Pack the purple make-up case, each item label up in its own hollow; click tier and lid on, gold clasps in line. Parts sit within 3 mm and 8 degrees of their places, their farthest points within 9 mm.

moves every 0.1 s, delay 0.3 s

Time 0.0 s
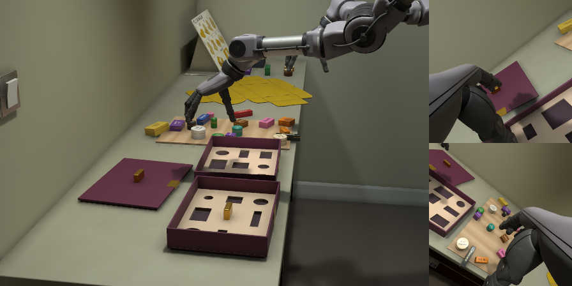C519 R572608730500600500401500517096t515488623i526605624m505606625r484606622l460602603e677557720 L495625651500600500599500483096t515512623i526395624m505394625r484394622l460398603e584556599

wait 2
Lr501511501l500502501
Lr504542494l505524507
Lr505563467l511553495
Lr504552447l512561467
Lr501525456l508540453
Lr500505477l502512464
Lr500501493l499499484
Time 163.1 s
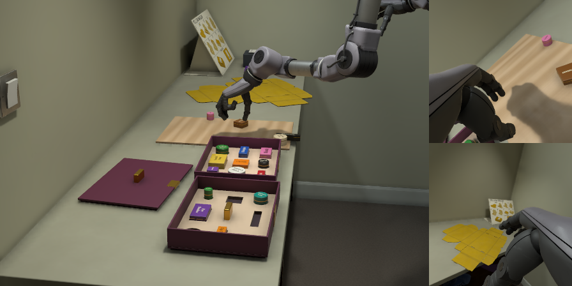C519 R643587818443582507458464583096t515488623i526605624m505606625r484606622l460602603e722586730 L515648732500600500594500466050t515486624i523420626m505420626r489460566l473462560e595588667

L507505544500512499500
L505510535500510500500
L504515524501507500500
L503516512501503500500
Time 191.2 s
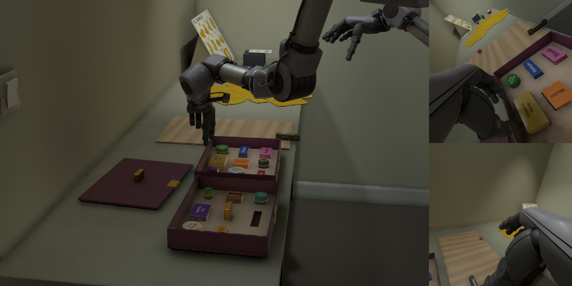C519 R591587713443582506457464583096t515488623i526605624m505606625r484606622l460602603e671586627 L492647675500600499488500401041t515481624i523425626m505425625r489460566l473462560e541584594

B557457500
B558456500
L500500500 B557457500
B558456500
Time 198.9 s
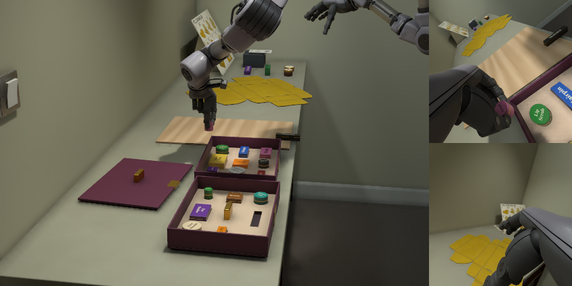C519 R594587826443582506457464583096t515488623i526605624m505606625r484606622l460602603e674586740 L493644700501600499481500402020t515471624i522435625m505436625r488458556l472460551e524552620

B480510500
B473514500
B467516500
B461519500
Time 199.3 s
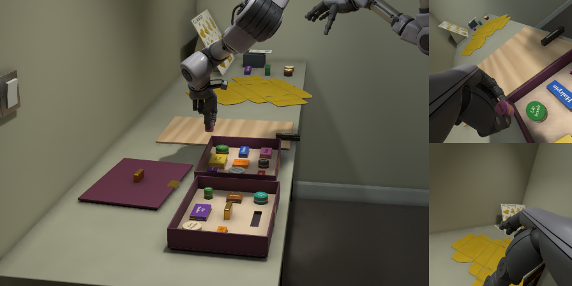C519 R594587823443582506457464583096t515488623i526605624m505606625r484606622l460602603e675586737 L494644697501600499481500402020t515471624i522435625m505436625r488458556l472460551e524552618

L501500499 B456522500
B452524500
B447526500
B444527500
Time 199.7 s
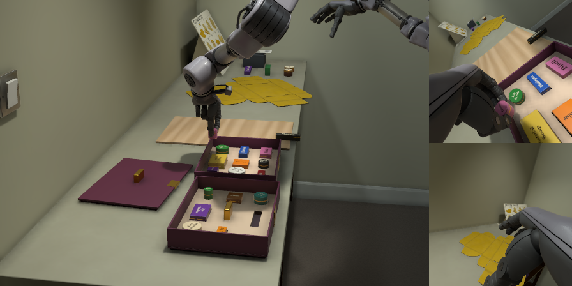C519 R597587806443582506457464583096t515488623i526605624m505606625r484606622l460602603e677586722 L497644680501600499481499402020t515471624i522435625m505436625r488458556l472460551e527552602

B440530500
B437531500
B437531500
B436531500
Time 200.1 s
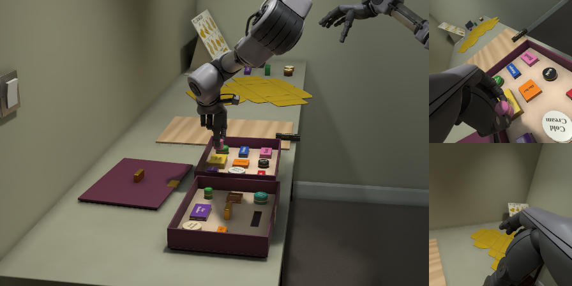C519 R601587781443582506457464583096t515488623i526605624m505606625r484606622l460602603e681586698 L501644655501600499481500402020t515471624i522435625m505436625r488458556l472460551e531552578

B436532500
B436531500
B437531500
B439530500
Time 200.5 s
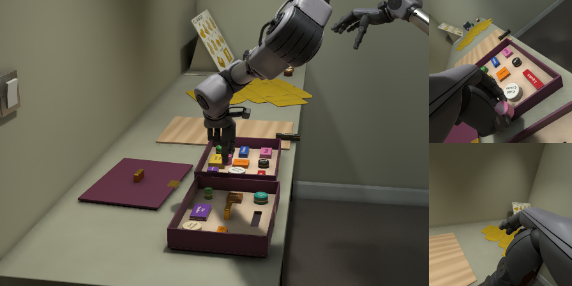C519 R607587750443582506457464583096t515488623i526605624m505606625r484606622l460602603e686586667 L506644624501600499481499402020t515471624i522435625m505436625r488458556l472460551e536552548

B441529500
B445527500
B449525500
B454523500
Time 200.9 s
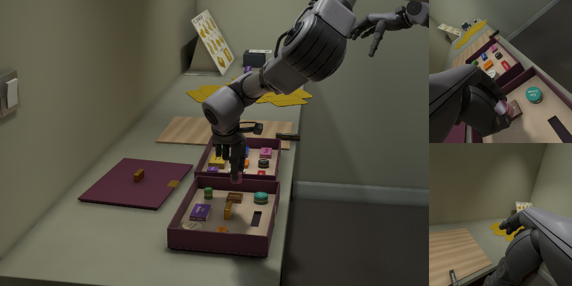C519 R612587720443582506457464583096t515488623i526605624m505606625r484606622l460602603e692586637 L511644594501600499481499402020t515471624i522435625m505436625r488458556l472460551e541552518

B460520500
B464518500
B470515500
B476511500
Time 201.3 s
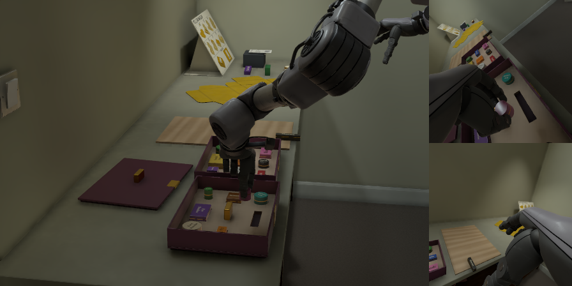C519 R616587697443582506457464583096t515488623i526605624m505606625r484606622l460602603e696586613 L515644570501600499481500402020t515471624i522435625m505436625r488458556l472460551e545552493

B484508500
B491505500
hold
hold
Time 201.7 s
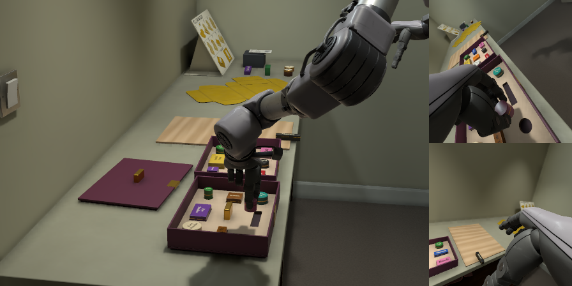C519 R618587683443582506457464583096t515488623i526605624m505606625r484606622l460602603e698586598 L518644557501600499481500402020t515471624i522435625m505436625r488458556l472460551e548552479

hold
hold
hold
hold
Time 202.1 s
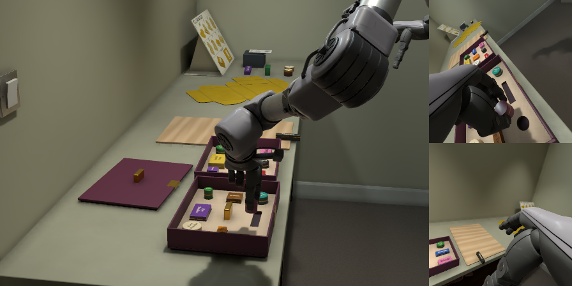C519 R618587682443582506457464583096t515488623i526605624m505606625r484606622l460602603e698586596 L518644556501600499481500402020t515471624i522435625m505436625r488458556l472460551e548552476

L500509496
L501519492
L501525494
L500525498
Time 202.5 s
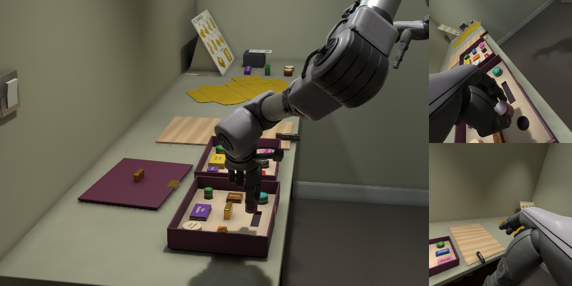C519 R618587682443582506457464583096t515488623i526605624m505606625r484606622l460602603e699586596 L518644556501600499481500402020t515471624i522435625m505436625r488458556l472460551e548552476

L500521501
L500515501500499500500
L500509500
L500504500
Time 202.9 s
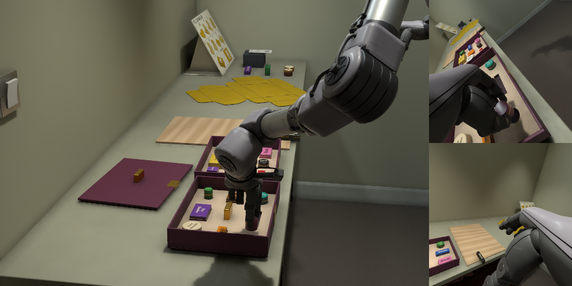C519 R618587682443582506457464583096t515488623i526605624m505606625r484606622l460602603e698586596 L518655554501600499481500402020t515471624i522435625m505436625r488458556l472460551e554560480

L500502500
hold
hold
hold
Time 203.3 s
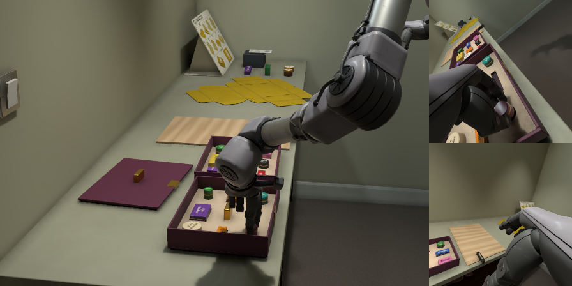C519 R618587682443582506457464583096t515488623i526605624m505606625r484606622l460602603e698586596 L518658554501600500482500402020t515471624i522435625m505436625r488458556l472460551e556564483

L500501500
L499503500501500500500
L499504500
L500504499501501500500
L500505500
L500505500500500500500
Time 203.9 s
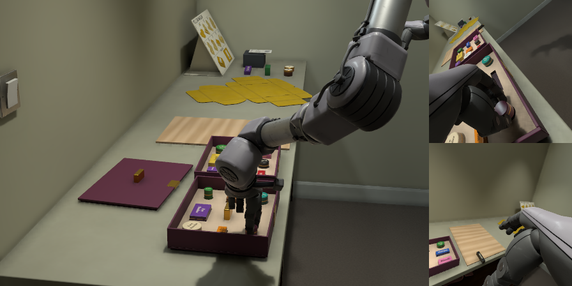C519 R618587682443582506457464583096t515488623i526605624m505606625r484606622l460602603e699586596 L518659554501600500482500402020t515471624i522435625m505436625r488458556l472460551e556564483

L500504500
hold
hold
hold
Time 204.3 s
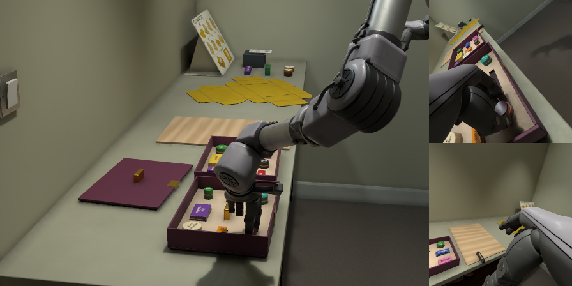C519 R618587682443582506457464583096t515488623i526605624m505606625r484606622l460602603e699586596 L518661554501600501481501402020t515471624i522435625m505436625r488458556l472460551e557566484

L500501501t501495499i500504499m500503499
Lt500501500i500501500m500501500
L500500501i500499500m500499500
Li500499500
Lt500501500i500499500m500498500
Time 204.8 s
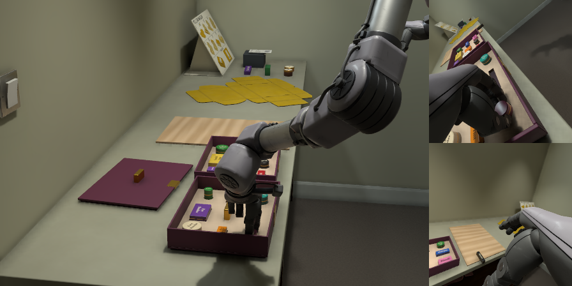C519 R618587682443582506457464583096t515488623i526605624m505606625r484606622l460602603e699586596 L518662554501600501481501402021t515471624i522435625m505436625r488458556l472460551e557566485

L500499500i500498500m500498500
Lt500505500i501494500m500495500
Lt500506500i501493500m500494500r500502505l500501504
Li500495500r500502506l501503505
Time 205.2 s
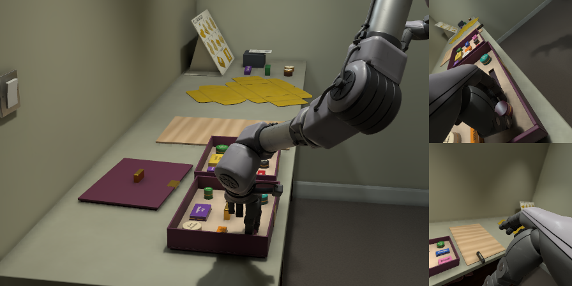C519 R618587682443582506457464583096t515488623i526605624m505606625r484606622l460602603e699586596 L518662554501600501481501402024t515473624i522434626m505434625r488458556l472460551e557566485

L500499500t500502500r500502508l501502506
L500492500l500501504
L500483500t500497500i500503499m500502500r500500504l500500504
L500474502m500501500
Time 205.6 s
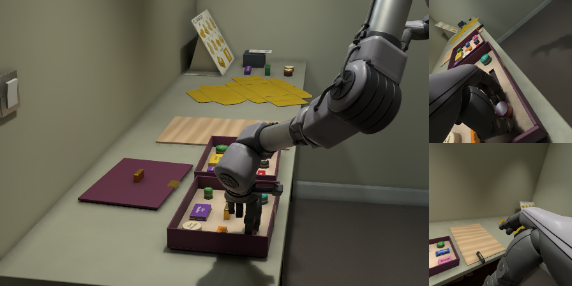C519 R618587682443582506457464583096t515488623i526605624m505606625r484606622l460602603e699586596 L518661554501600501481501402035t515478624i523427626m505428625r489459560l473461554e557566485

L501470509t501493499i500504499m500503499r500500499l500500501
L505475527t500499500i500502500m500502500r500500501
L508483544t500497500i500501500m500502500r500501500
L510492554t500502501i500499501m500500501r500500501
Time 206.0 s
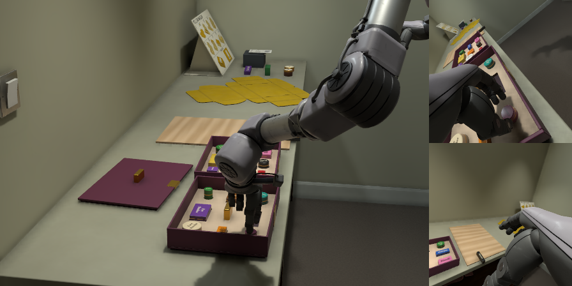C519 R618587682443582506457464583096t515488623i526605624m505606625r484606622l460602603e699586596 L518655554501600501481501402033t515477624i523429625m505429625r489460566l473462559e554561481

L509498555500499501500t500499500i500500501
L509500555t500502500
L510500555t500501500
L510500556
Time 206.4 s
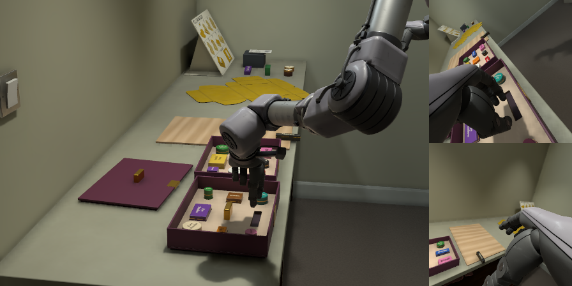C519 R618587682443582506457464583096t515488623i526605624m505606625r484606622l460602603e698586596 L521647570501600501481501402028t515474624i522431625m505431625r489460566l473462559e559569487

L510500556
L509499553500500501500
L508499550499499501500
L507500544
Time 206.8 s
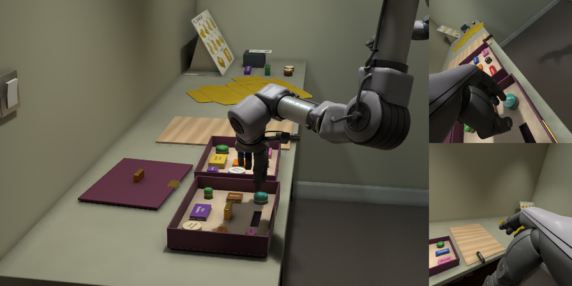C519 R618587682443582506457464583096t515488623i526605624m505606625r484606622l460602603e698586596 L525647594501600501482501402030t515475624i522431626m505430625r489460566l473462559e570584512

L507500537
L505500529
L504500522
L502500511
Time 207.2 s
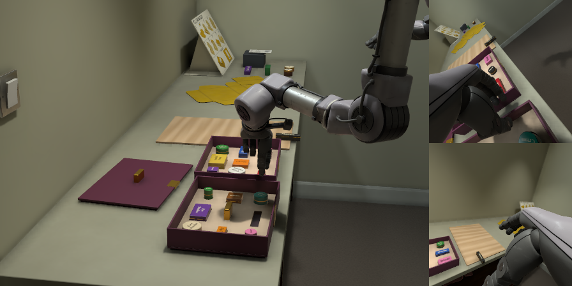C519 R618587682443582506457464583096t515488623i526605624m505606625r484606622l460602603e698586596 L529647616500600500483500401030t515475624i522431626m505430625r489460566l473462559e577589535

L501500503
hold
hold
B501499500
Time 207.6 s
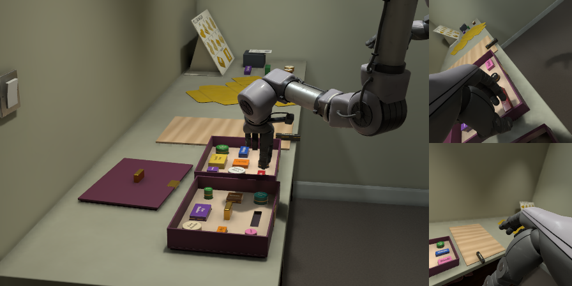C519 R618587682443582506457464583096t515488623i526605624m505606625r484606622l460602603e698586596 L531647625500600500483500402030t515475624i522431626m505430625r489460566l473462559e579589545

B504496500
B509489500
B515481500
B521474500
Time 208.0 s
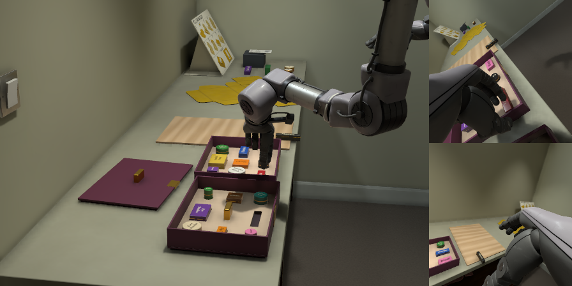C519 R618587682443582506457464583096t515488623i526605624m505606625r484606622l460602603e699586596 L531647625500600500483500401030t515475624i522431626m505430625r489460566l473462559e580589545

B526468500
B531462500
B534457500
L500500500 B539452500
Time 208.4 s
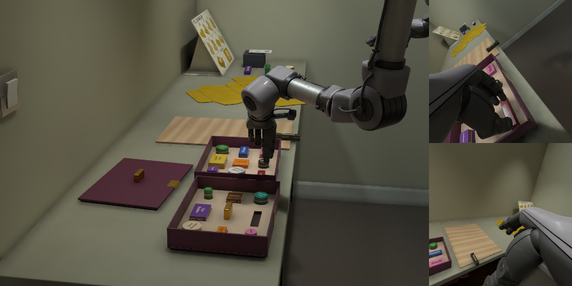C519 R621587693443582506457464583096t515488623i526605624m505606625r484606622l460602603e701586605 L534647636500600500483500401030t515475624i522431626m505430625r489460566l473462559e582589554

B541450500
B542448500
B544445500
B544445500
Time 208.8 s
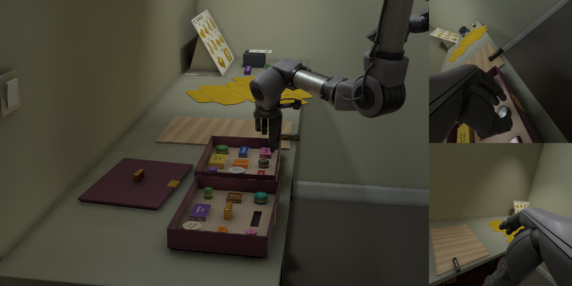C519 R628587717443582506457464583096t515488623i526605624m505606625r484606622l460602603e707586627 L540647661500600500483500401030t515475624i522431626m505430625r489460566l473462559e588589577

B543446500
B542449500
B539453500
B535456500
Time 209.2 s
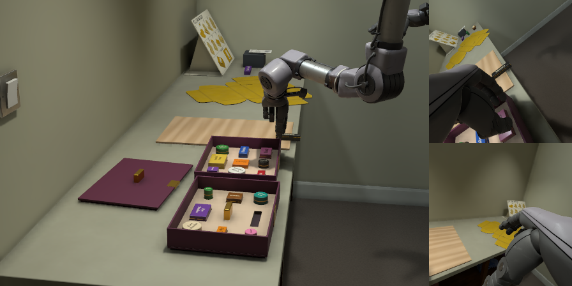C519 R636587746443582506457464583096t515488623i526605624m505606625r484606622l460602603e715586656 L548647689500600500483500401030t515475624i522431626m505430625r489460566l473462559e596589605

B532460500
B528465500
B523472500
B518478500
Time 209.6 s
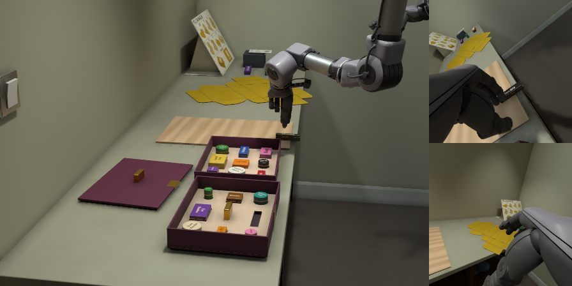C519 R642587771443582506457464583096t515488623i526605624m505606625r484606622l460602603e722586682 L555647714500600500483500401030t515475624i522431626m505430625r489460566l473462559e603589632

B512486500
B505493500
hold
hold
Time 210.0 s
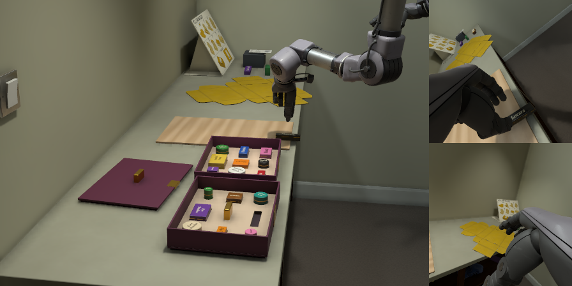C519 R646587786443582506457464583096t515488623i526605624m505606625r484606622l460602603e726586698 L559647729500600500483500401030t515475624i522431626m505430625r489460566l473462559e607589648

hold
hold
hold
L500506500
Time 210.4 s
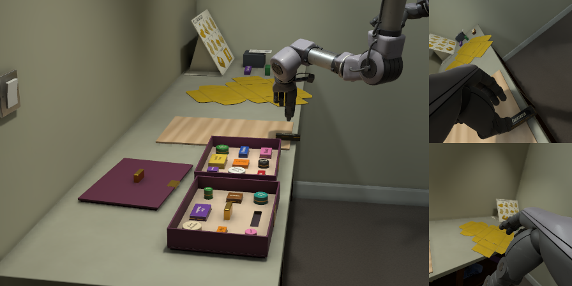C519 R646587786443582506457464583096t515488623i526605624m505606625r484606622l460602603e727586700 L559647730500600500483500401030t515475624i522431626m505430625r489460566l473462559e608589650

L500512500
L500516500
L500517500
L500515500
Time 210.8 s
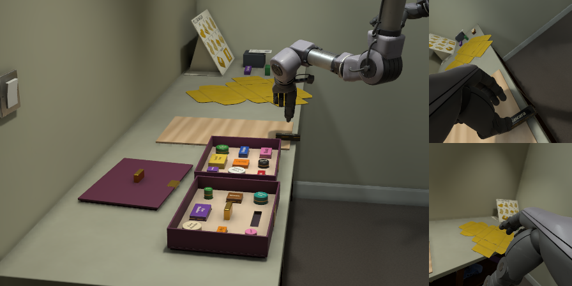C519 R646587787443582506457464583096t515488623i526605624m505606625r484606622l460602603e727586700 L559648730500600500483500401030t515475624i522431626m505430625r489460566l473462559e608589650

L500510500
L500505500
hold
hold
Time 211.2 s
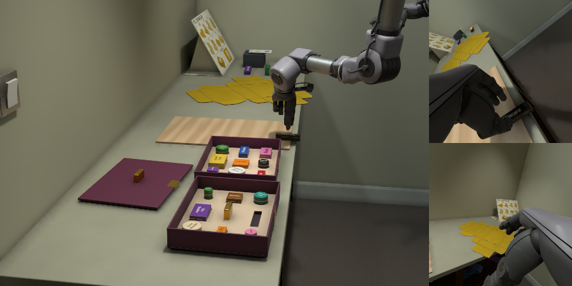C519 R646587787443582506457464583096t515488623i526605624m505606625r484606622l460602603e727586700 L559655730500600500483500401030t515475624i522431626m505430625r489460566l473462559e607588651

L500506500
L500512500
L500514500
L500513500t500499500i500503500m500502500
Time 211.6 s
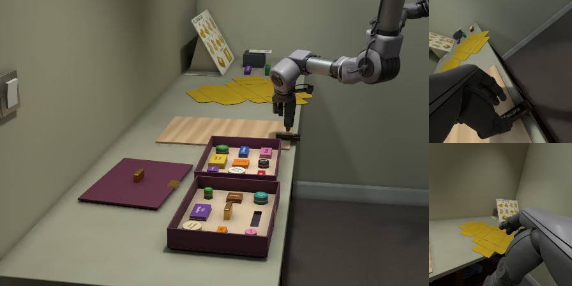C519 R646587787443582506457464583096t515488623i526605624m505606625r484606622l460602603e727586700 L559656730500600500483500401030t515475624i522431626m505430625r489460566l473462559e607588651

L500510500t500495500i499507500m500506500
L500507500t500492500m500509500
Lt500490500i499507499
Lt500496500i499506499m500506499
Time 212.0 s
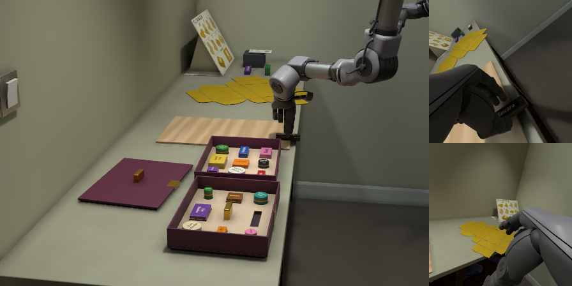C519 R646587787443582506457464583096t515488623i526605624m505606625r484606622l460602603e727586700 L559662730500600500483500402028t515475624i522432626m505431625r489460566l473462559e605588652

Lt500499500m500505500
Lt501497499i500503499m500503499
Lt501490497i500503499m500503498r500500497l500500498
Lt502485495i500505498m500504497
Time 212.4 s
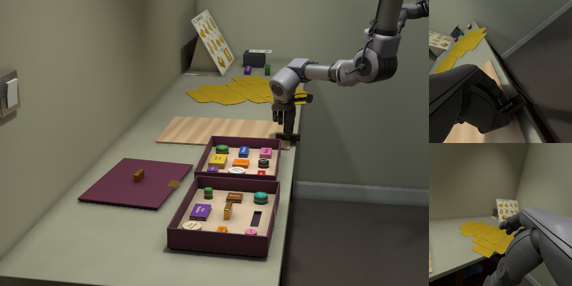C519 R646587787443582506457464583096t515488623i526605624m505606625r484606622l460602603e727586700 L559663730500600500483500401014t515469625i522439626m505439626r489460566l473462559e605588653

L500499500t501487496r500500497l500500497
L500492500t501487496i499507498m500506498r500500497
L500484500t501488497r500500497l500500498
L500474500l500500498
